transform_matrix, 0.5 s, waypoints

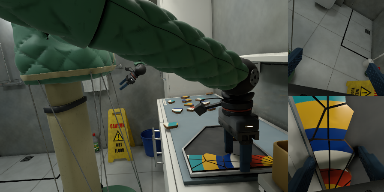R 651 -444 36, 0 0 -100, -14 99 0, 74. L 64 432 122, -82 -14 -55, -29 94 20, 110. Camera 515 -878 305, -20 96 -20, 98 18 -11
right matrix: -0.990 -0.141 0.002 0.651 -0.141 0.990 0.004 -0.444 -0.002 0.004 -1.000 0.036; gripper: 0.074
left matrix: -0.486 -0.291 -0.824 0.064 -0.326 0.935 -0.138 0.432 0.811 0.201 -0.549 0.122; gripper: 0.110

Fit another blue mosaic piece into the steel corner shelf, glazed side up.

right matrix: -0.986 -0.167 0.002 0.651 -0.167 0.986 -0.005 -0.440 -0.001 -0.005 -1.000 0.053; gripper: 0.069
left matrix: -0.486 -0.291 -0.824 0.064 -0.325 0.936 -0.139 0.432 0.811 0.200 -0.549 0.122
